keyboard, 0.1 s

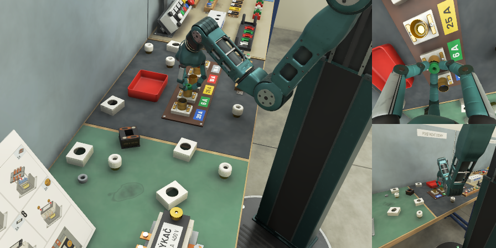R 60 686 1071, 0 100 0, 44 0 -90, 21, tips 0 -20 152, 17 10 152, -14 8 151. Base. Camera 749, 5 62 78, 100 -8 0

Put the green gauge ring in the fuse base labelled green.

> x14 thumb 0 -2 1 index 3 2 1 middle -3 1 1
